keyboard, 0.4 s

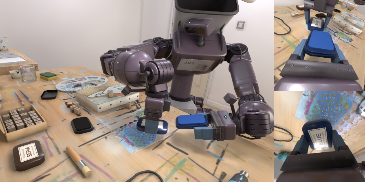R 70 305 494, -1 100 0, 19 0 98, 70. L 215 302 486, -96 23 17, 17 -2 99, 70. Camera 382, 2 37 93, 100 -6 0

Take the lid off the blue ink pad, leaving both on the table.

R> d1 f50 x10 L> x10
